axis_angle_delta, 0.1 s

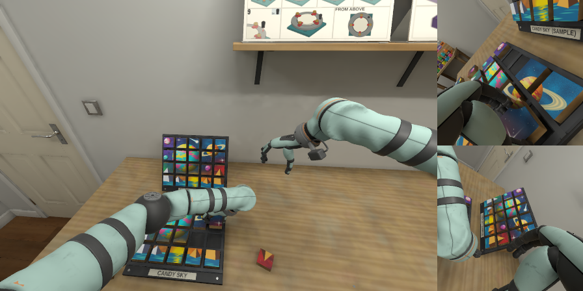R 471 -136 349, 0 0 -100, 64 77 0, 61, tips 13 2 105, 18 76 105, 3 76 106. L 462 48 47, 0 0 -100, -3 -100 0, 45, tips 13 -9 104, 18 -66 105, 4 -66 105. Base. Head 4 32. Camera 97 5 664, 83 6 -56, 8 -100 0

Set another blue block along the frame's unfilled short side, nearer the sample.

right position: 0.0 0.0 0.0; rotation: -1.00 -0.07 0.04 0.1; gripper: 6.2; thumb: 0.0 0.0 0.0; index: 0.0 0.0 0.0; middle: 0.0 -0.1 0.0
left position: 0.0 0.0 -0.2; gripper: 3.0; thumb: 0.1 -1.8 -0.2; index: 0.0 1.0 -0.1; middle: 0.0 0.7 -0.1
head: -0.1 -0.1
